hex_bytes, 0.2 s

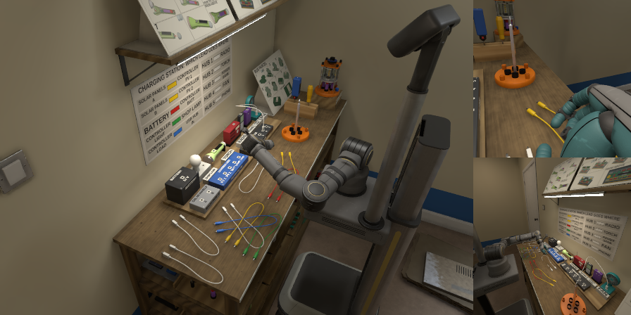R 114 853 1214, -21 75 63, 95 0 32, 12, tips 14 22 91, 15 57 92, 6 36 62. Base. Camera 1002, 0 60 80, 100 0 0

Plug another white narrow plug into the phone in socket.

7F18348416DA857953D80800800800800800800800800800800800800
